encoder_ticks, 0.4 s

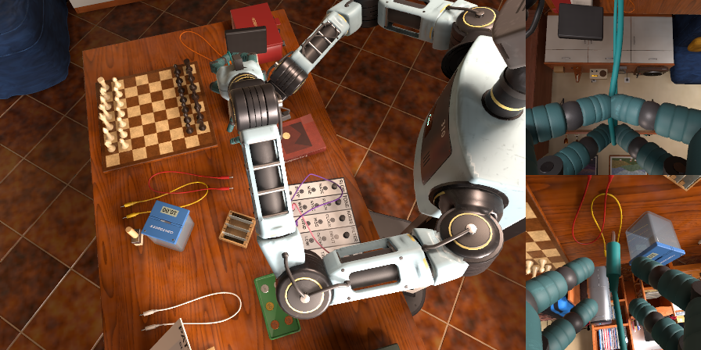R joints 74 34 -85 102 53 -55 -43, 561 -5 1017, 51 40 -76, -50 86 11, 26, tips 18 -22 131, 19 21 131, -19 20 131, -19 -21 131. L joints 75 32 -47 102 -101 67 93, 550 -8 1282, 44 -74 -50, 86 51 0, 0, tips 19 4 110, 19 -7 110, -19 -7 129, -19 7 129. Torso joints 776. Base. Camera 334 486 1874, 14 -41 -90, -96 -27 -2
2889,2430,1081,3206,2651,1424,1563,26,18,-22,131,19,21,131,-19,20,131,-19,-21,131,2897,2408,1515,3210,897,2806,3110,0,19,4,110,19,-7,110,-19,-7,129,-19,7,129,776,0,0,2048

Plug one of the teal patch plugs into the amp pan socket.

2889,2425,1081,3199,2649,1426,1561,28,18,-22,131,19,22,131,-19,22,131,-19,-22,131,2897,2408,1515,3210,897,2806,3109,0,19,-11,97,19,15,87,-19,-3,128,-19,3,128,776,0,0,2048
